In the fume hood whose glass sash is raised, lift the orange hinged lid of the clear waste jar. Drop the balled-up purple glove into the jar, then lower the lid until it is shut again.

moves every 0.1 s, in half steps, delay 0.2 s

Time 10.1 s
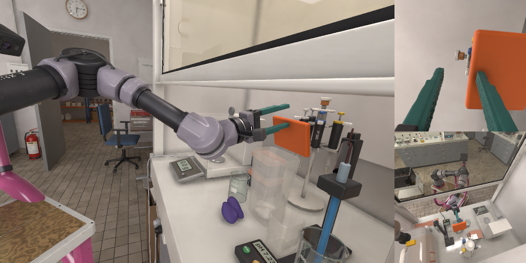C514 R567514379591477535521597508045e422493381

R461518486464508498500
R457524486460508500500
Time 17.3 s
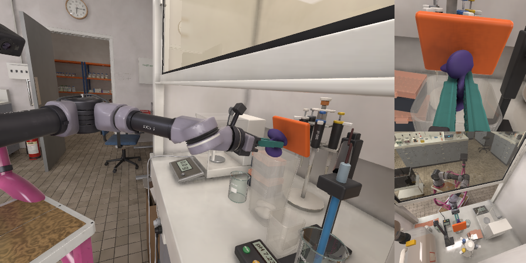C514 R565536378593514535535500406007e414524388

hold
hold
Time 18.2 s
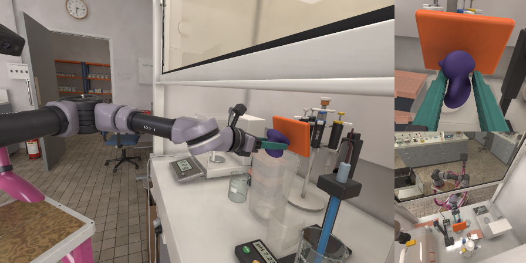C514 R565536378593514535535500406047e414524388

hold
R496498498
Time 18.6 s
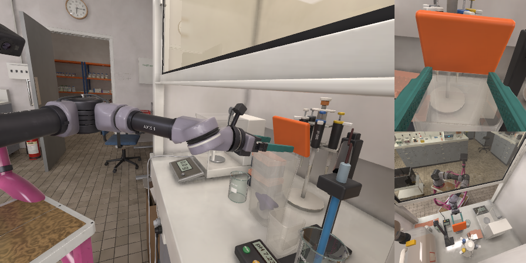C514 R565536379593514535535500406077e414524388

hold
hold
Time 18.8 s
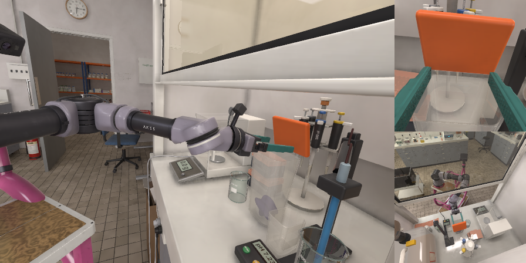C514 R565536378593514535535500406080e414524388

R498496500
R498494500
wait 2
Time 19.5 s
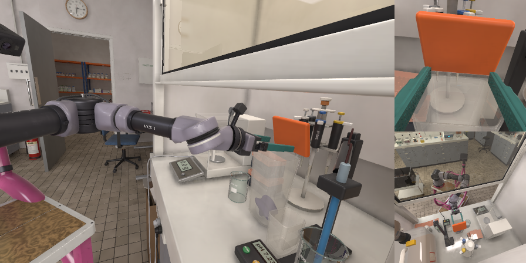C514 R565536379593514535535500406080e414524388

R496476470526504503500
R496474470532504504500
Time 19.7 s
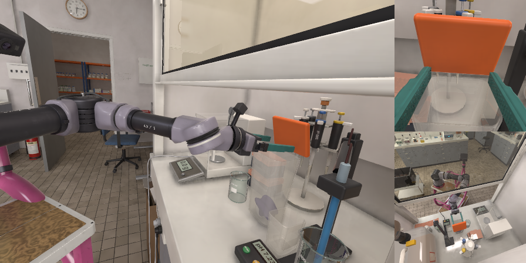C514 R565535377593514535535504406080e414523388

R500470466536504504500
R500470470536504502500
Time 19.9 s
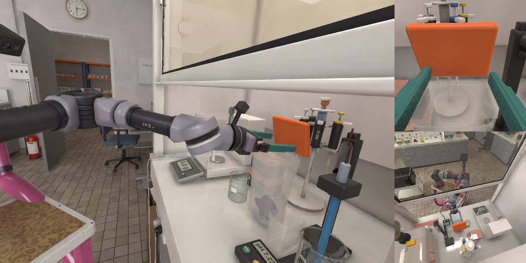C514 R565533374593511535533513407080e415520387

R503470472536502500500
R503470476536502498500e516480493
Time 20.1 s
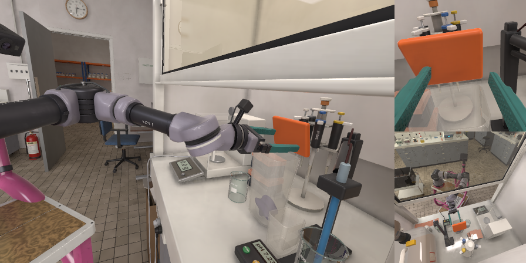C514 R565530371593508535532526409080e416515387

R505470478536500498500e518484493
R507474482536500496500e520486493
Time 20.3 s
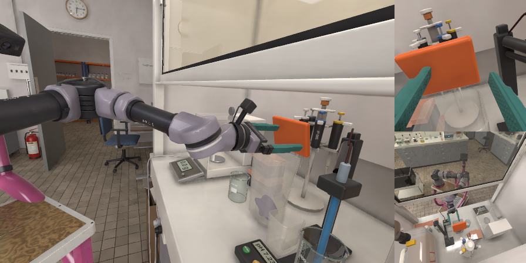C514 R565528369594505535531535412080e418511386

R513474483536500496500e526484491
R522474491534498496500
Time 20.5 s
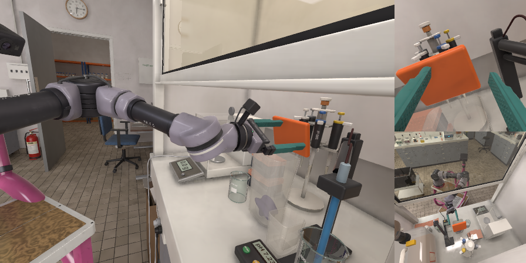C514 R566524367594499535531548418080e419510385

R546478504528498497500
R571482514522498497500
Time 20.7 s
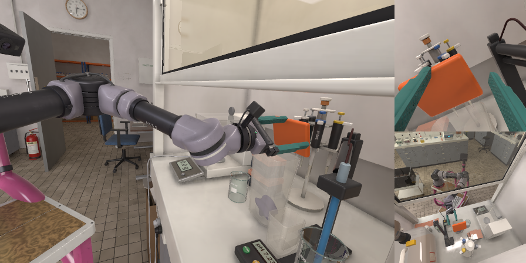C514 R568522365594493535532558425080e422508385

R573488520512498499500
R557492517
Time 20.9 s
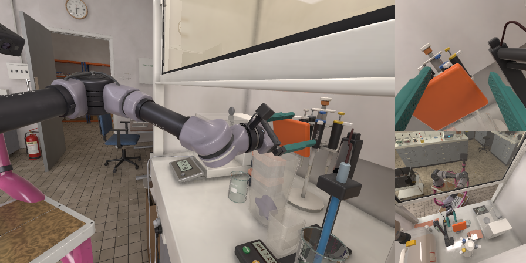C514 R573520366593489535533564431080e426507383

R527500511
R502508502
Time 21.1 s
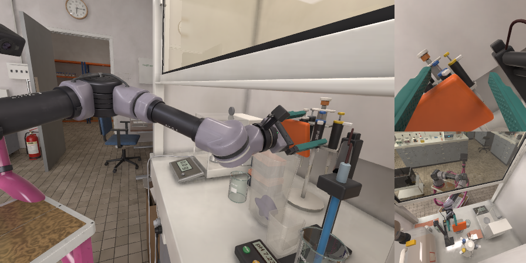C514 R580520368593487535534567433080e432508381

R480510493498500504500
R467512488496500508500
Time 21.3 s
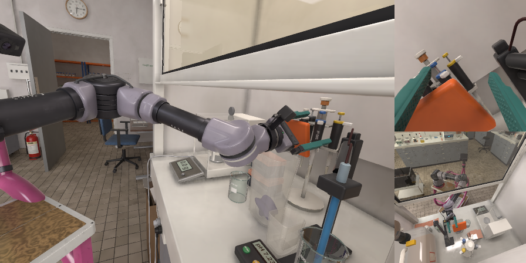C514 R583520369593488535534567433080e435508380

R455514484495500512500
R449522481495500514500
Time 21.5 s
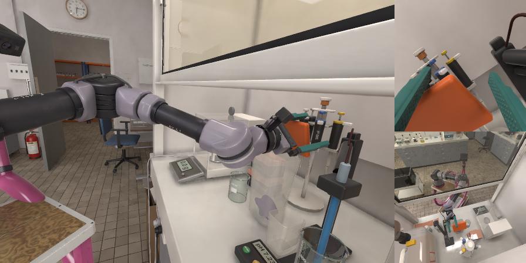C514 R582521369593489535533567433080e434508381

R443530479495500516500
R439542477493500518500
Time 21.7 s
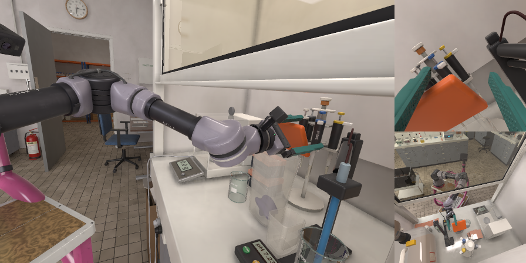C514 R578523367593493535530567432080e431505381

R443550479493500520500
R451554482493500518500
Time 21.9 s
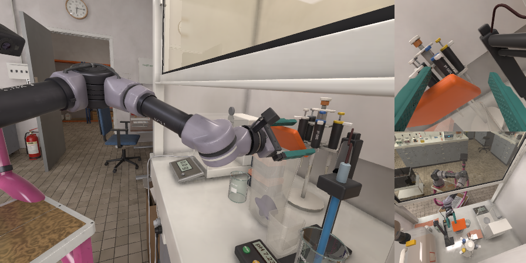C514 R571527365594501535526567430080e427502381

R461554484493500516500
R467552490495500514500
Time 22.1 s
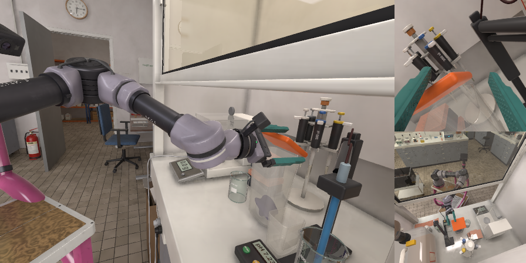C514 R567531363593506535522567429080e424498382

R480540491497500512500
R486528495497500510500
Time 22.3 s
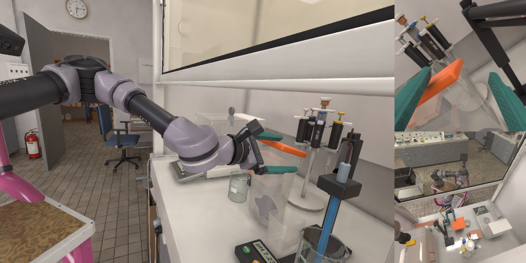C514 R562538361593514535517566427080e422497382

R494514496496500508500
R496508498
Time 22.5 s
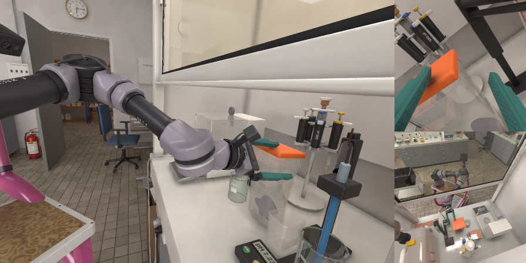C514 R560542360592518534515566426080e421497382

hold
hold
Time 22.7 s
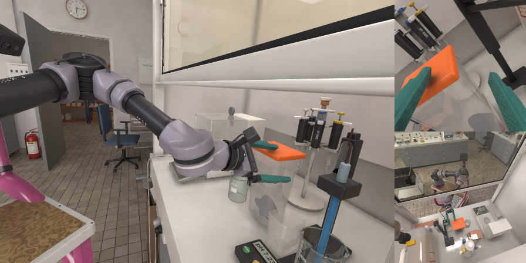C514 R560544360592520534513566426080e421496382

R498502500
hold
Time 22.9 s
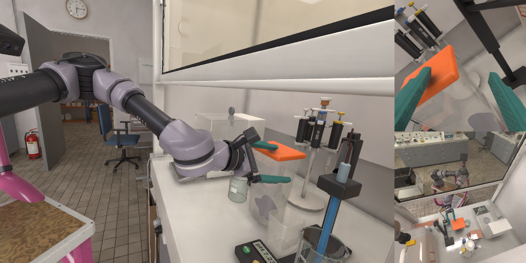C514 R559544360592520534513566426080e422495381

hold
R490496497496500500500
R480490495492500500500
R461484490486498499500e464500508
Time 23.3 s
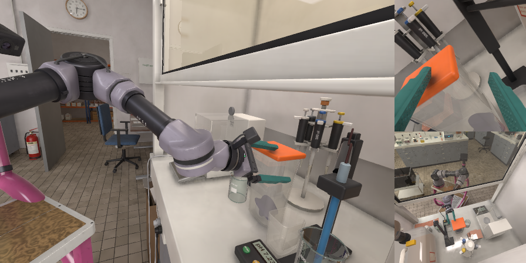C514 R559544360592520534513566426080e422495381

R447484487482496495500e453506512
R437490487474494493500e445514515
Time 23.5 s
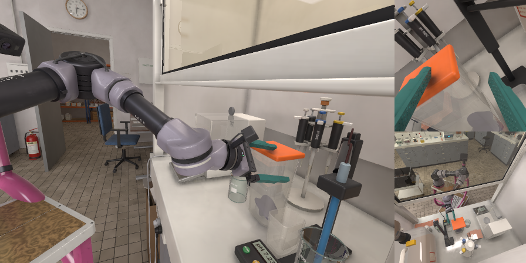C514 R558543360592521534513565425080e420495382

R437498491470494494500
R440506497468492496500
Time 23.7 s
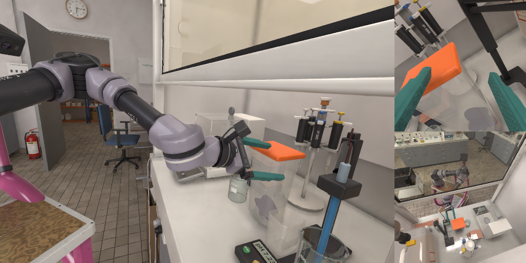C514 R553542358592522534515559421080e415495383

R448510503468492498500
R460510506472492497500
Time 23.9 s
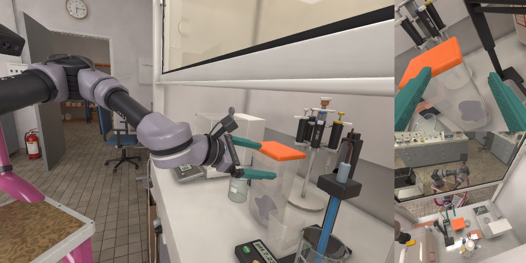C514 R546542358591523533518550415080e409497384

R472508505478494499500
R484506503
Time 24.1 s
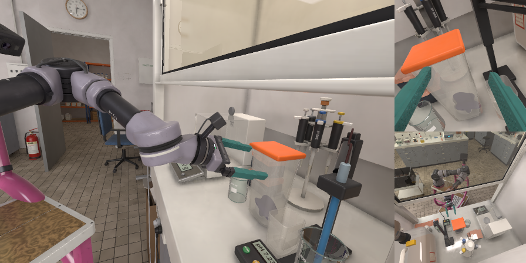C514 R541543358591526533521540411080e404499386

R492500500496500500500
hold
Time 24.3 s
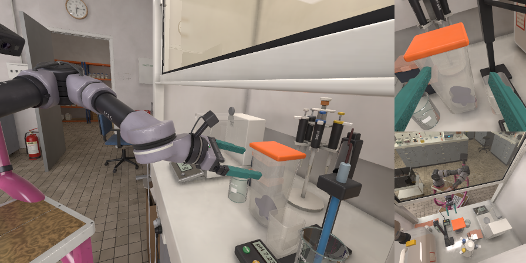C514 R539544358590528533523534409080e401502386

hold
hold
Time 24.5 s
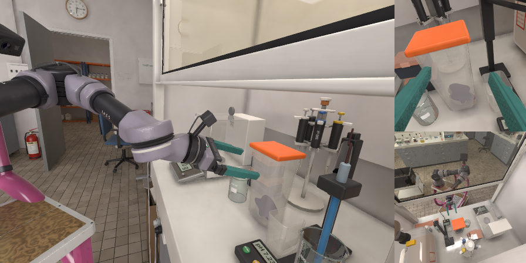C514 R537544359590529533523531408080e399502386

hold
hold
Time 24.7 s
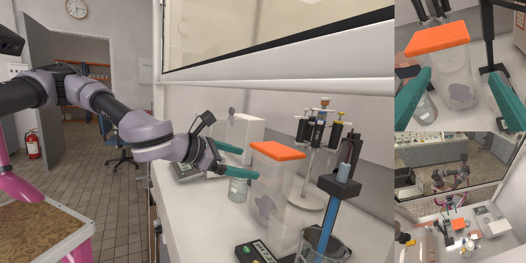C514 R537544358590529532523531408080e399502386

hold
R498498500
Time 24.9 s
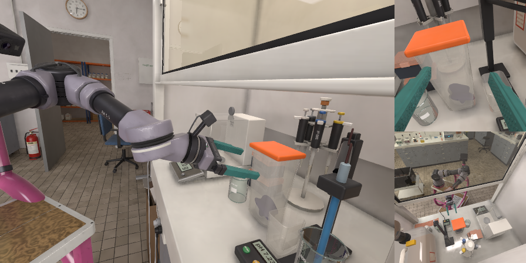C514 R537544358590529532523531408080e399502386

hold
hold
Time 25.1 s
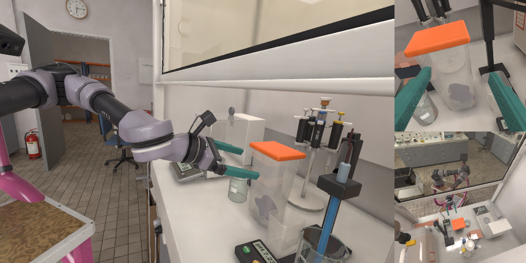C514 R537544359590529533523531408080e399502386

hold
hold
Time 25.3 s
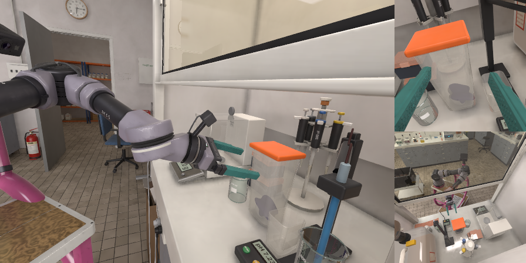C514 R537544359590529532523531408080e399502386

done
